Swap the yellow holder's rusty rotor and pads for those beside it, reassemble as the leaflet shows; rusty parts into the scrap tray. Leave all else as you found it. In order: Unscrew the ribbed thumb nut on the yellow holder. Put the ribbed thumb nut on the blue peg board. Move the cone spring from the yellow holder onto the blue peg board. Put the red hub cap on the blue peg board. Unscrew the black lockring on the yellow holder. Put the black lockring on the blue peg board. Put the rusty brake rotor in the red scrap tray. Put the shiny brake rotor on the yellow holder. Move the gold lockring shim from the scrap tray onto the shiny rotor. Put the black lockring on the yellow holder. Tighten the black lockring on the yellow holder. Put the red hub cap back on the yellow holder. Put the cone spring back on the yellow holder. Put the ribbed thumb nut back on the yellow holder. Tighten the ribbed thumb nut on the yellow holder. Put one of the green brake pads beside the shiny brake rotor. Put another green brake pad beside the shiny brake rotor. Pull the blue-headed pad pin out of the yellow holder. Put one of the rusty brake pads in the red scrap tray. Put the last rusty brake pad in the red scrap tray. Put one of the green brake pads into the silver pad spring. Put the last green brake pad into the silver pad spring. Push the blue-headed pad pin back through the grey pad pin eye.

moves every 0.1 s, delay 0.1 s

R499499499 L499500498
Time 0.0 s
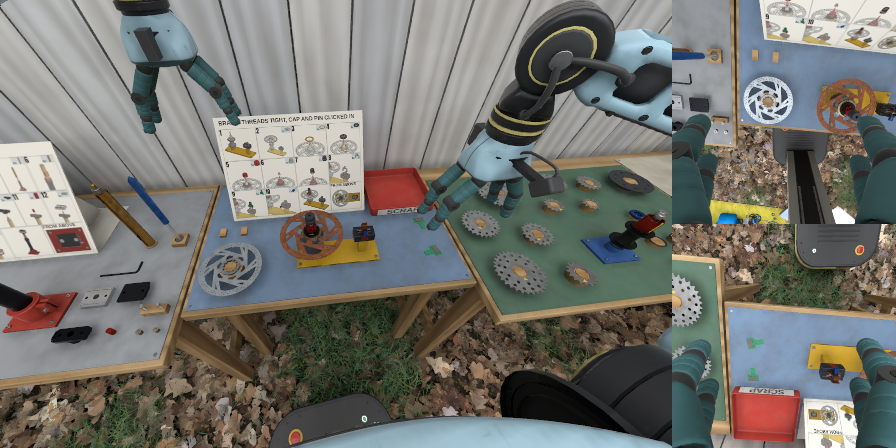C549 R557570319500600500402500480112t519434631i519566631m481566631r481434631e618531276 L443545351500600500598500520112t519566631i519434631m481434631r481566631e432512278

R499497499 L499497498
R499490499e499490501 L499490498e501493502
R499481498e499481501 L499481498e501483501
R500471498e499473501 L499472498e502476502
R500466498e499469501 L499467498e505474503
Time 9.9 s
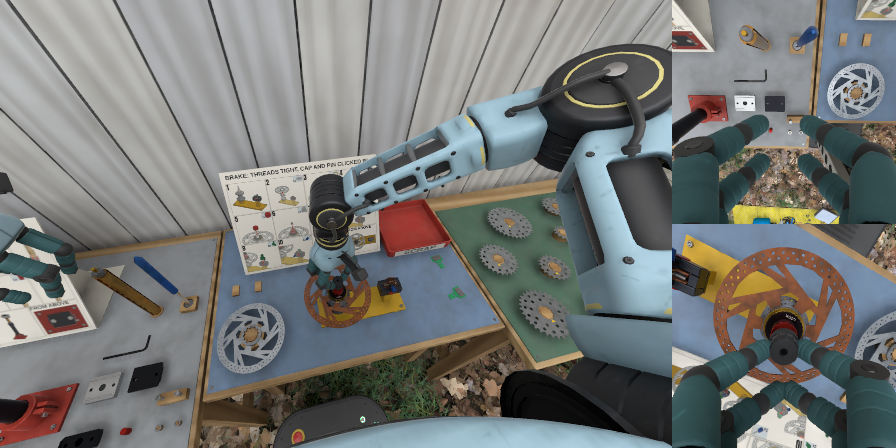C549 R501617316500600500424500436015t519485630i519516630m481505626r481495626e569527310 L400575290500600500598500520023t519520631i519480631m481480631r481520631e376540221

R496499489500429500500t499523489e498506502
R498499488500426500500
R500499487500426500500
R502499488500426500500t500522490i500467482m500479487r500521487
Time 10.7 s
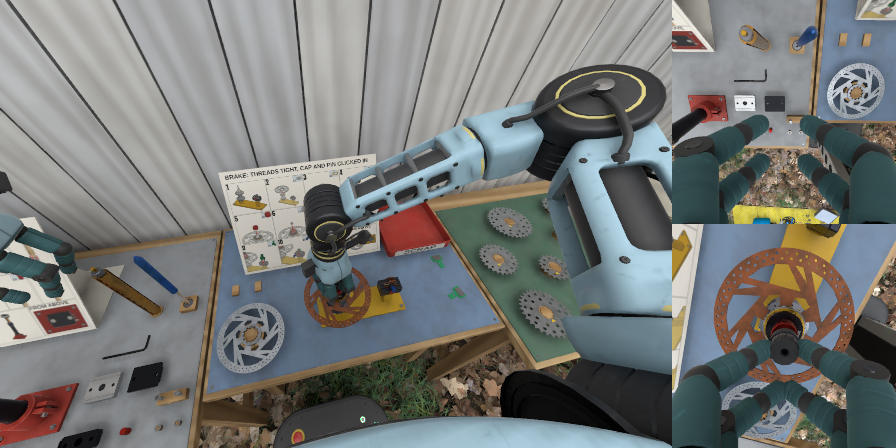C549 R500617309500600500563500422015t519485630i519516631m481505627r481495627e570531312 L400574290500600500598500520023t519520631i519480631m481480631r481520631e376540221

R511499495500425500500t500519492i500470484m500483490r500517490
R512499497500425500500
R512499499500425500500
R511499502500426500500
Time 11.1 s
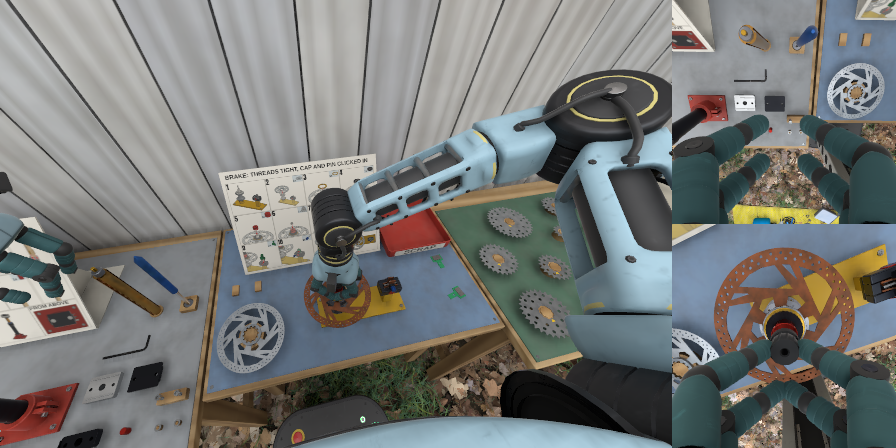C549 R503617308500600500600500494015t519485630i519516631m481505627r481495627e573532311 L400574291500600500598500520023t519520631i519480631m481480631r481520631e376540221

R511499504500426500500t500518492i500471485m500484491r500516491e512504498
R509499506500425500500t500517493i500472486m500485492r500515492e511503498
R508499508500425500500t500516493i500473486e509503498
R506499509500425500500m500486492r500514492e507505499
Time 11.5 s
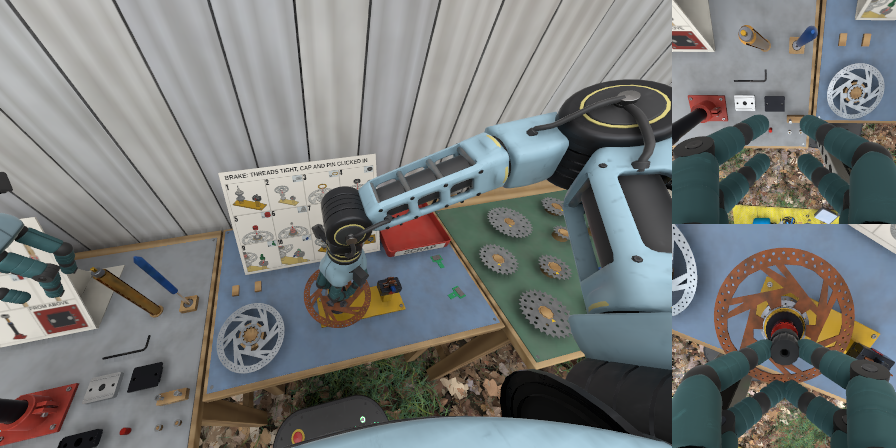C549 R507617309500600500572500569015t519485630i519516631m481505627r481495627e578534311 L400574291500600500598500520023t519520631i519480631m481480631r481520631e376540221

R504499510500425500500i500474487e505506500
R501499511500425500500e502506501
R499499511500425500500e500505501
R496499510500426500500t500515494m500487493r500513493e497505502
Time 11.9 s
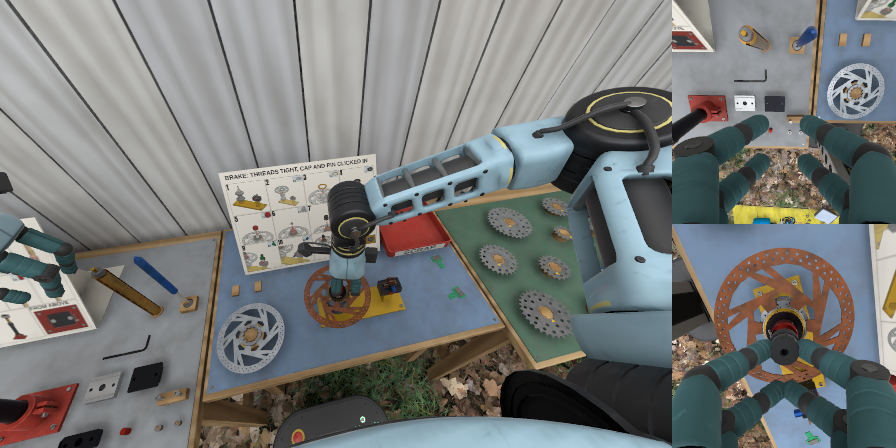C549 R508617312500600500498500600015t519485630i519516631m481505627r481495627e580535310 L400575290500600500598500520023t519520631i519480631m481480631r481520631e376540221

R494499509500426500500e496504502
R492499507500425500500e493505503
R491499506500429500500i500475488e493504503
R493499503500448500500r500512493
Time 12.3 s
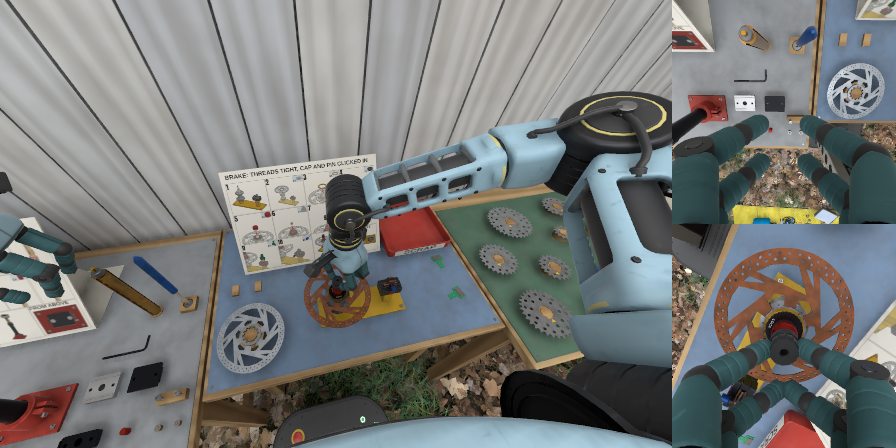C549 R507617315500600500425500566015t518485631i519516631m481505627r481495627e579536311 L400574290500600500598500520023t519520631i519480631m481480631r481520631e376540221

hold
R499499499500488500500
R500499499t500515494m500488494r500512494
hold
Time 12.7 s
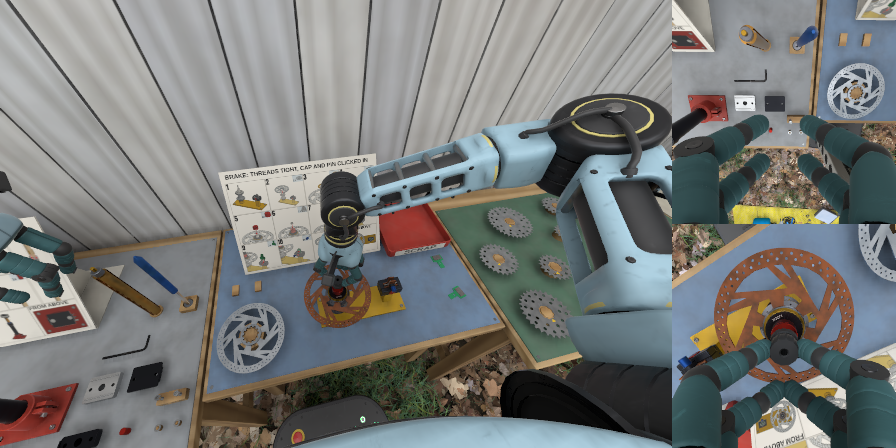C549 R505616316500600500404500527015t518485631i519516631m481505627r481494627e578537312 L400574290500600500598500520023t519520631i519480631m481480631r481520631e376540221

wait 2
Rt500508497i500488495m500494497r500506497
Rt500500499i500499500m500500499r500500499
Rt500498500i500502500m500502500r500498500
Rt500496500i500504500m500504500r500496500
Rt500493500i500507500m500510502r500490502
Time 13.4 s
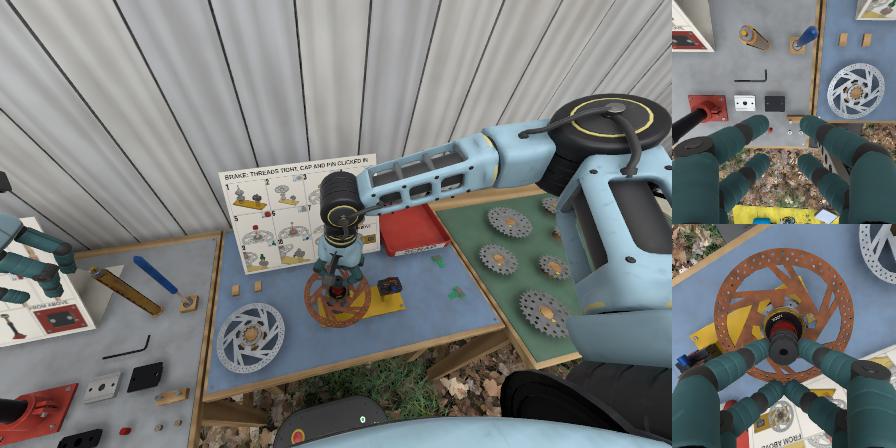C549 R505616316500600500403500526019t518482631i519518631m481507628r481493628e578537312 L400574290500600500598500520023t519520631i519480631m481480631r481520631e376540221

Rt500493500i500507500m500512503r500488503
Rt500497500i500503500m500512503r500488503
hold
R503500498500512500500m500505501r500495501
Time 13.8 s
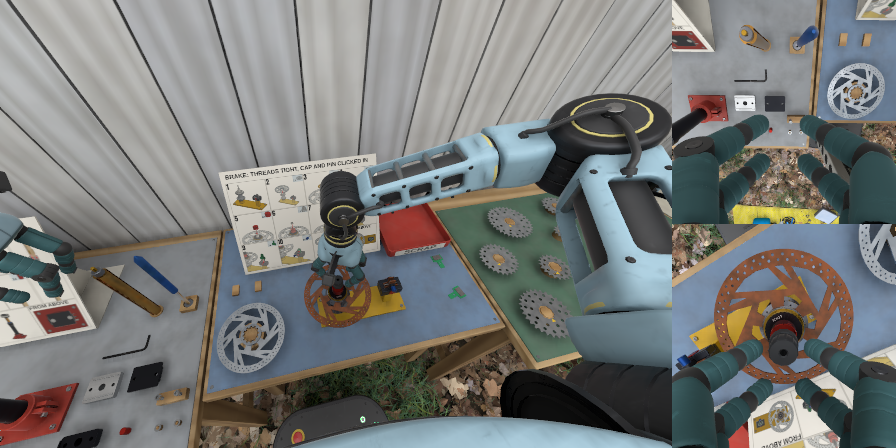C549 R505616316500600500403500526031t518476631i519524631m481519630r481481630e578537312 L400574290500600500598500520023t519520631i519480631m481480631r481520631e376540221

R506500497500535500500
R509500494500555500500m500502500
R509500492500568500500r500499500e506497498
R508500490500573500500r500499500e505495498
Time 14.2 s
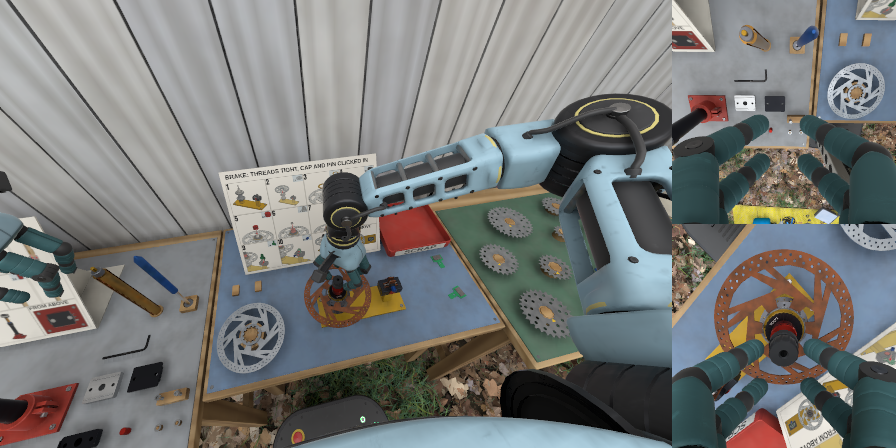C549 R507616315500600500420500560030t518477631i519523631m481522631r481478631e579537311 L400574290500600500598500520023t519520631i519480631m481480631r481520631e376540221

R506499489500575500500e503493498
R504499488500575500500e501494498
R502499488501575500500e499495499
R500500488500575500500e496496500
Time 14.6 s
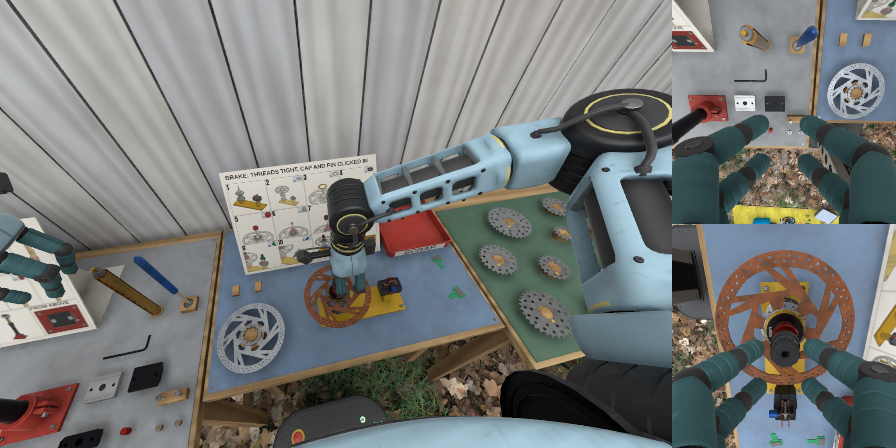C549 R508617312500600500490500600030t518477631i519523631m481523631r481477631e580535311 L400575290500600500598500520023t519520631i519480631m481480631r481520631e376540221

R497500488500575500500e494495501
R495500489500576500500e491494501
R493500491500576500500
R491499493501576500500
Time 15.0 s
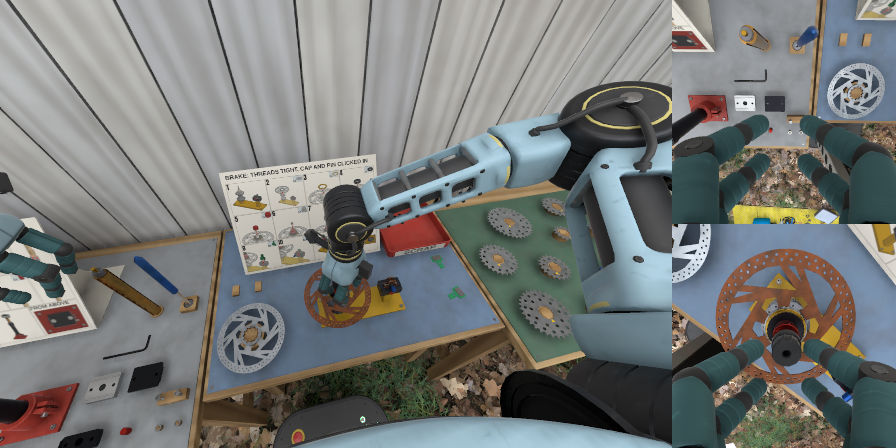C549 R507617309500600500567500574030t518477631i519523631m481523631r481477631e578534311 L400575291500600500598500520023t519520631i519480631m481480631r481520631e376540221

R490499495501575500500
R489499497501575500500
R489500499500575501500e486494501
R490500501500575501500
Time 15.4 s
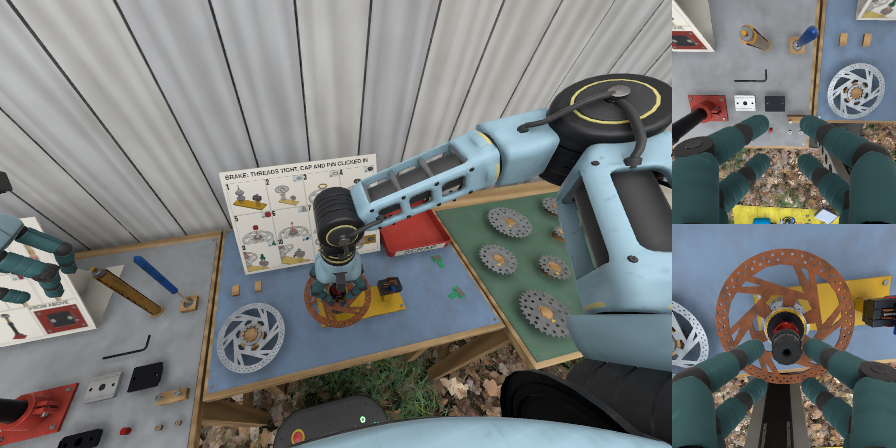C549 R503616308501600500600499500030t518477631i519523631m481523631r481477631e574532311 L400574291500600500598500520023t519520631i519480631m481480631r481520631e376540221

R491500504500575501500
R492500506500575500500
R494500508500576500500
R496499510500576500500
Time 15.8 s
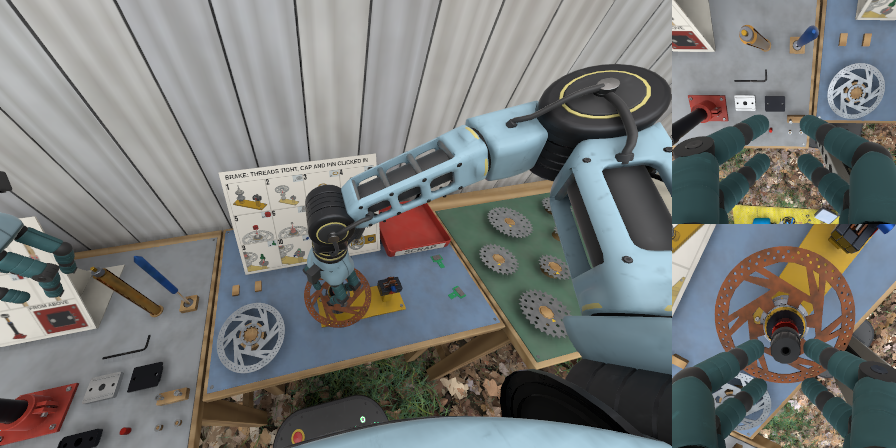C549 R500617309500600500567500426030t518477631i519523631m481523631r481477631e571531312 L400574291500600500598500520023t519520631i519480631m481480631r481520631e376540221

R498499511501575500500e493493499
R500499511501575500500e494491498
R502500510500575500500e496491498
R503500509500563500500
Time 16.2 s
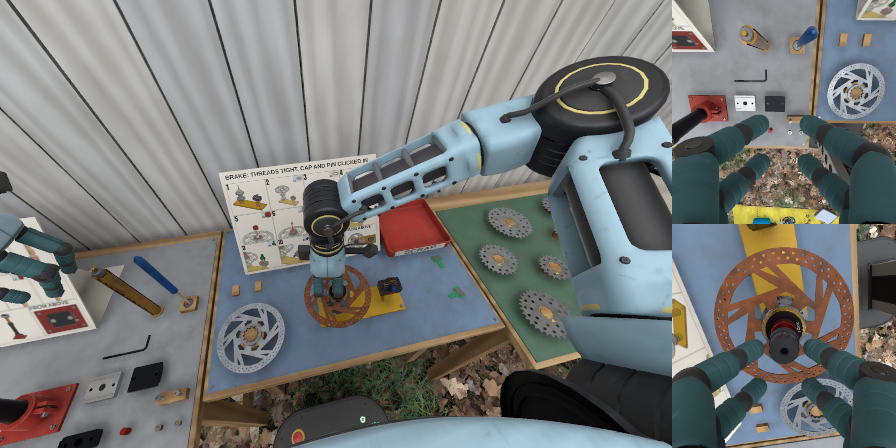C549 R499617313500600500490500401030t518477631i519523631m481523631r481477631e568529311 L400574290500600500598500520023t519520631i519480631m481480631r481520631e376540221

R503500505500541500500
hold
hold
hold
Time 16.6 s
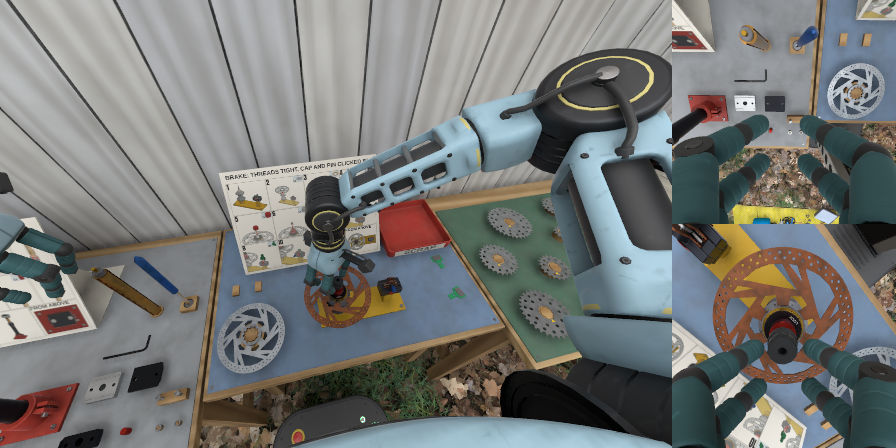C549 R500617314500600500447500415030t518477631i519523631m481523631r481477631e568527311 L400575290500600500598500520023t519520631i519480631m481480631r481520631e376540221

hold
Rt500505500i500495500m500496500r500505500
Rt500510500
Rt500504500i500495500m500496500
Rt500499500i500495500m500496500r500505500
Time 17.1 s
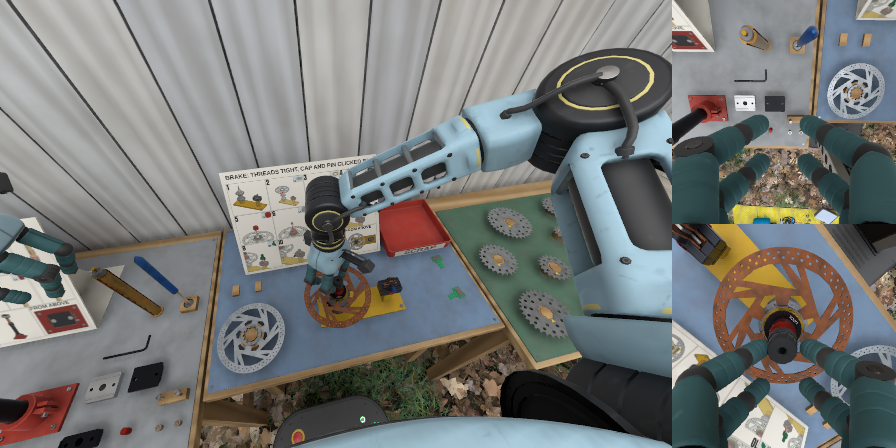C549 R500617315501600500446500416022t518482631i519520631m481520631r481481631e568527311 L400575290500600500598500520023t519520631i519480631m481480631r481520631e376540221

R501499499t500498500i500495500m500496500r500504500
Ri500499500m500496500r500504500
Rt500501500i500499500m500500501r500501500
Rt500512496i500484493m500486494r500515494
Rt500522490i500469483m500472484r500528484
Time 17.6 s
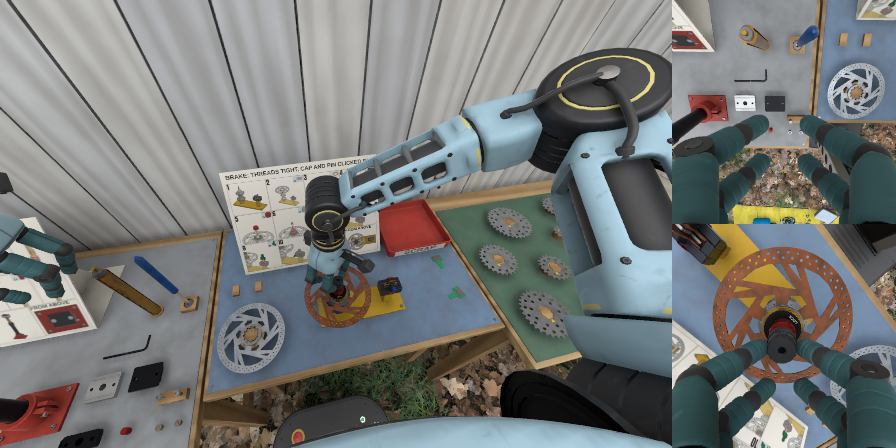C549 R500617315501600500447500415021t518480631i519517631m481516631r481485631e568527311 L400575290500600500598500520023t519520631i519480631m481480631r481520631e376540221

Rt500527485i500460473m500464475r500536475
R501499498500496500500t500525487i500461474m500473481r500526481
R500499495500477500500t500525487i500461474m500473482r500526481
R499499492500454500500
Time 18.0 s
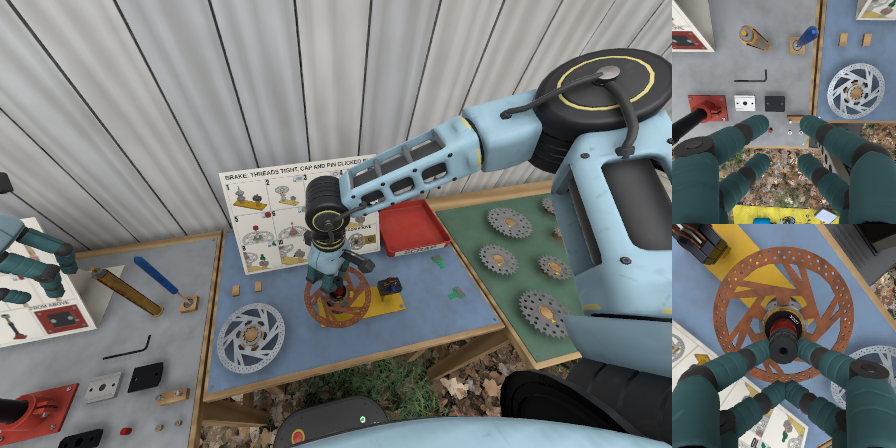C549 R500617315500600500447500415015t518484630i519515631m481506626r481496626e568527311 L400575290500600500598500520023t519520631i519480631m481480631r481520631e376540221

R499499489500437500500i500461474
R501499487500429500500
R503499487500426500500
R505499488500425500500e504503500
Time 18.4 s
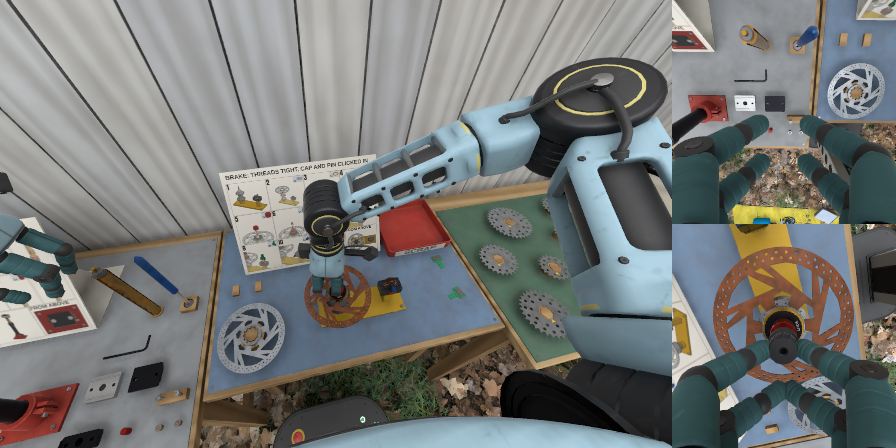C549 R499617312500600500502500400015t519484630i519515631m481505627r481496626e569530312 L400575290500600500598500520023t519520631i519480631m481480631r481520631e376540221

R508499489500425500500
R509498491500425500500
R511499493500425500500
R512499495500425500500
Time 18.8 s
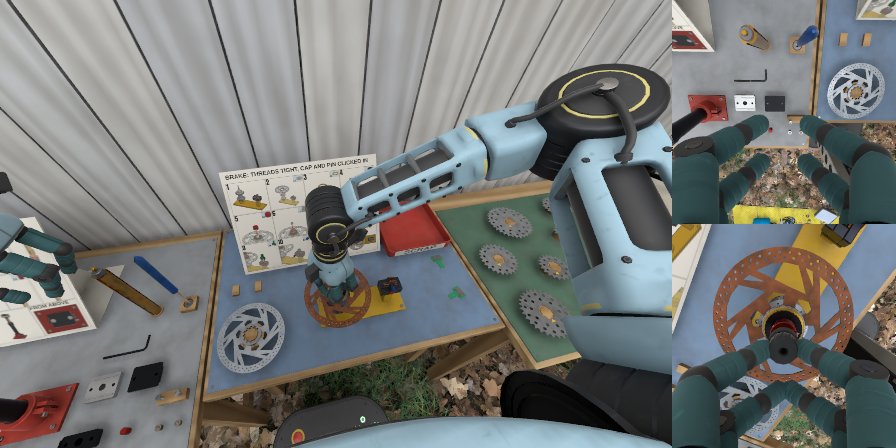C549 R501617308500600500575500434015t519484630i519515631m481505627r481496626e571531312 L400574290500600500598500520023t519520631i519480631m481480631r481520631e376540221

R512499498500424500500e513504499
R512499500500424500500e513503498
R512499503500424500500e513503498
R511499505500425500500e513504498
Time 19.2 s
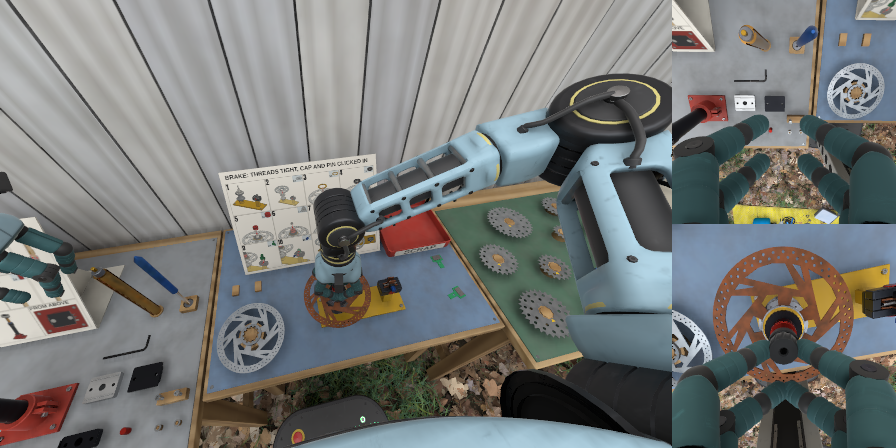C549 R504617307500600500599500512015t519485629i519515631m481505627r481496626e575533311 L400574291500600500598500520023t519520631i519480631m481480631r481520631e376540221

R509499507500425500500e512504498
R507499509500425500500
R505499510500424500500
R503498511500424500500
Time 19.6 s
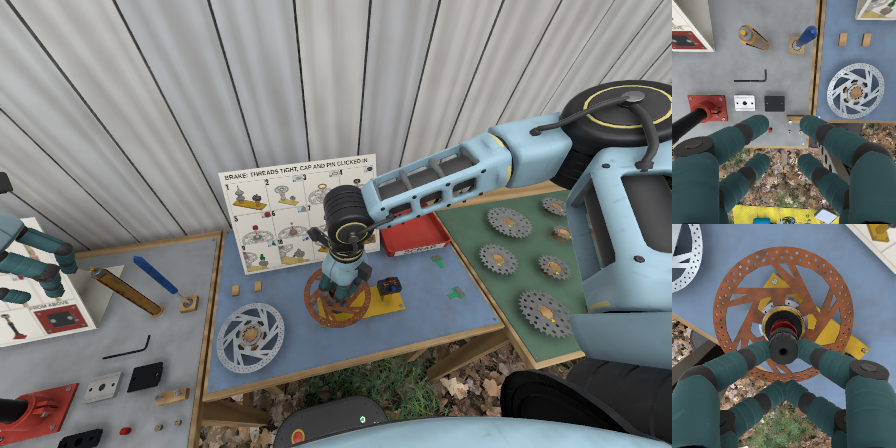C549 R508617309500600500558500581015t518484630i519515631m481505627r481496626e578534311 L400574291500600500598500520023t519520631i519480631m481480631r481520631e376540221

R500499511500424500500e503506501
R498499511500425500500e501503501
R495499510500425500500e497503502
R493499509500425500500e493505503
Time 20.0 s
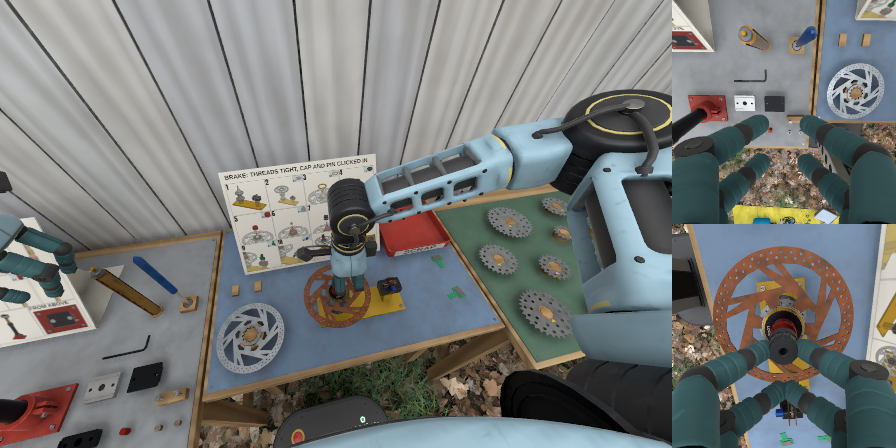C549 R508617313500600500478500598015t518484630i519515631m481505627r481496626e580536310 L400574290500600500598500520023t519520631i519480631m481480631r481520631e376540221

R491499507499424500500e493503503
R490499505499428500500
R493499502500448500500
R496499500500470500500
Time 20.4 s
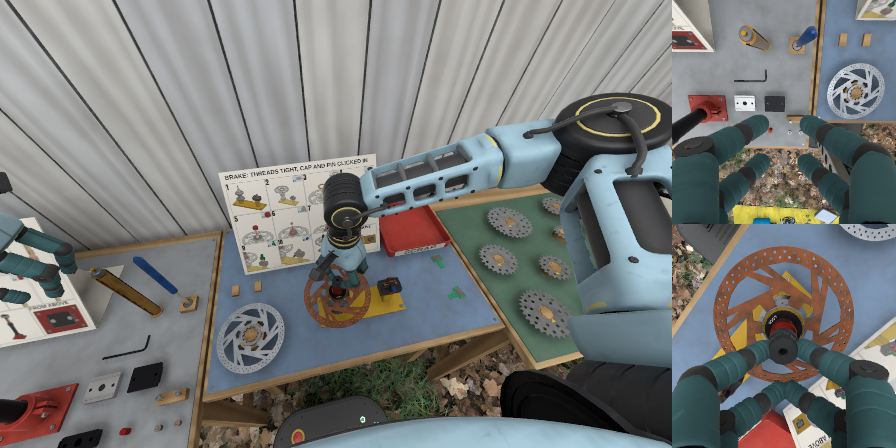C549 R506617316500600500413500550015t518484630i519515631m481505627r481496626e578537311 L400574290500600500598500520023t519520631i519480631m481480631r481520631e376540221

hold
Rt500524488i500460473
hold
hold
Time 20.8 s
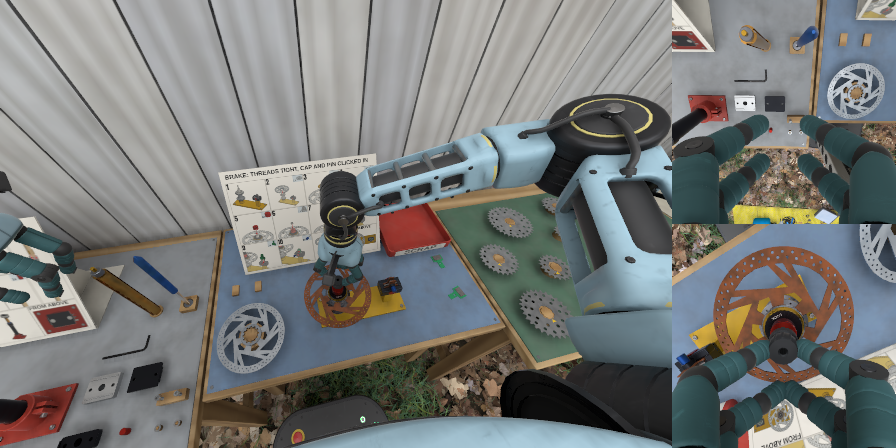C549 R505616317500600500403500526015t518484630i519515631m481505627r481496626e578537312 L400574290500600500598500520023t519520631i519480631m481480631r481520631e376540221

hold
Rt500513495i500478489m500486492r500514492
Rt500501500i500501500m500501500r500501500
Rt500498500i500502500m500502500r500498500
Rt500496500i500504500m500504500r500496500
Rt500494500i500505500m500509501r500490501
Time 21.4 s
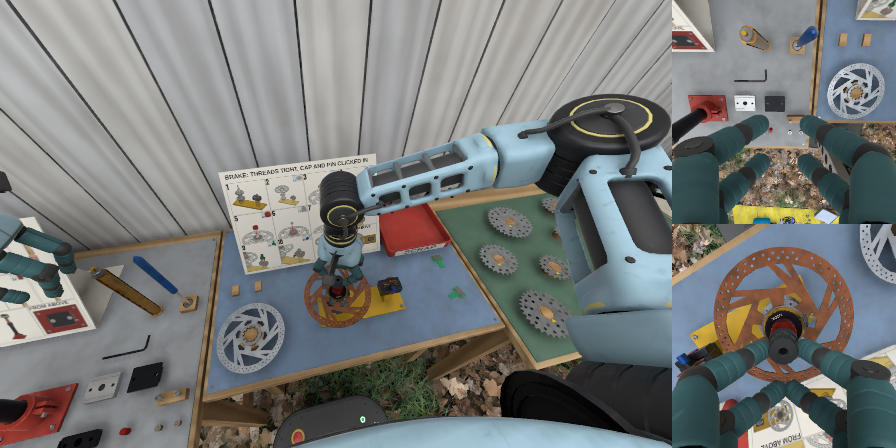C549 R505616317500600500403500526019t518483630i519517631m481508627r481494627e578537312 L400574290500600500598500520023t519520631i519480631m481480631r481520631e376540221

Rt500493501i500506500m500511503r500488503
Rt500497501i500504500m500511503r500488503
Rm500508503r500491503
R503499498500513500500m500505501r500494502
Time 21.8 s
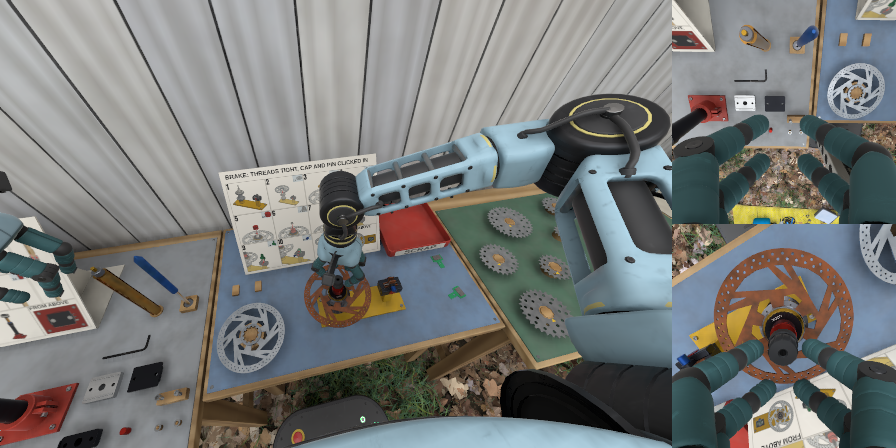C549 R505616317501600500403500526031t518476631i519523631m481517629r481484629e578537312 L400574290500600500598500520023t519520631i519480631m481480631r481520631e376540221

R506499497500535500500m500503501r500496501
R509499495500555500500m500502500
R510500492500568500500e508495497
R509500490500573501500m500501500
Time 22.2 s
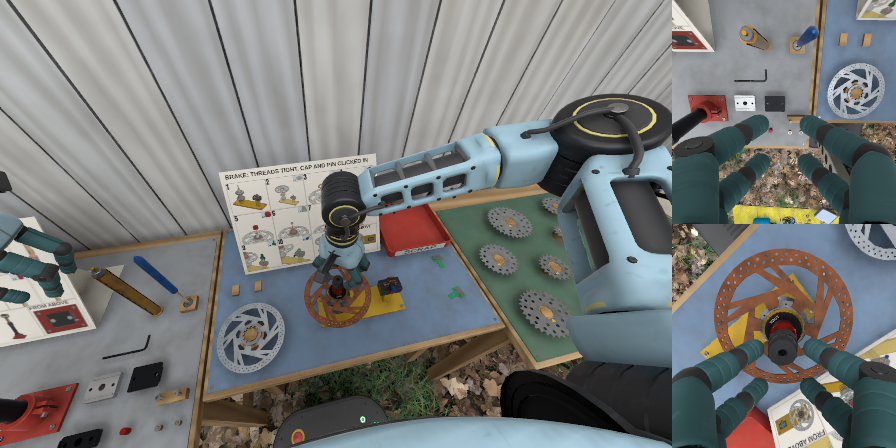C549 R506616316501600500415501553030t518477631i519523631m481522631r481478631e579537311 L400574290500600500598500520023t519520631i519480631m481480631r481520631e376540221

R507500489501575500500
R504499488501575500500
R502499488500575500500e499495499
R500500487500575500500e496494500
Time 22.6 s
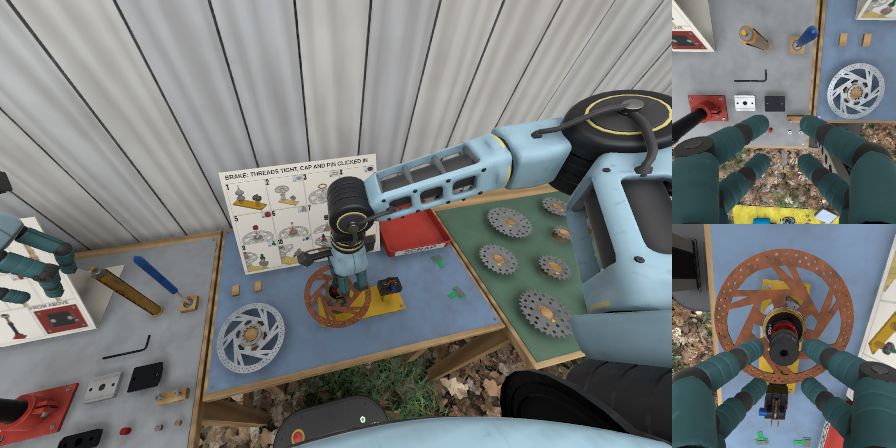C549 R508616313500600500480500598030t518477631i519523631m481523631r481477631e580536311 L400574290500600500598500520023t519520631i519480631m481480631r481520631e376540221

R498500488500575500500e494493500
R495500489500575500500
R493499490500576500500
R491499492500576500500
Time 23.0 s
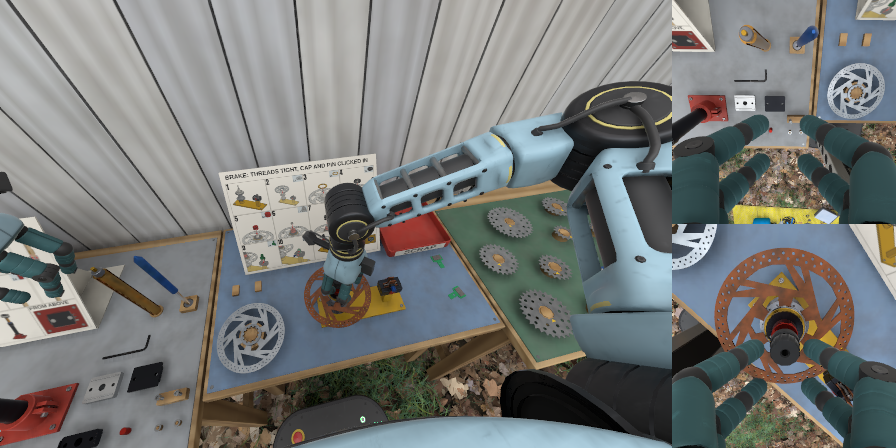C549 R508616309501600500559500581030t518477631i519523631m481523631r481477631e579534311 L400574290500600500598500520023t519520631i519480631m481480631r481520631e376540221

R490500494501576500500
R490500497501575500500e486494502
R489500499501575500500e486493502
R490499502500575501500e487494501
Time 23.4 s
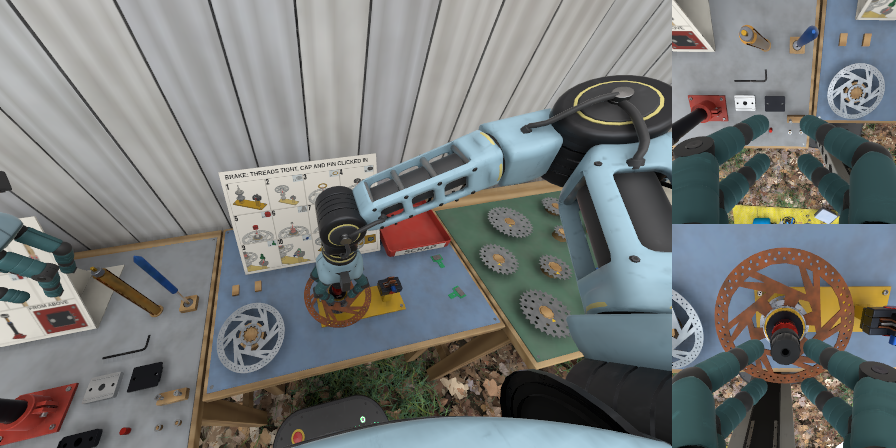C549 R504616307501600500599499510030t518477631i519523631m481523631r481477631e575532311 L400574291500600500598500520023t519520631i519480631m481480631r481520631e376540221

R490499504500575501500e488496501
R492500506500575500500e488494500
R493500508501575500500e489495500
R495500509501576500500e491493499
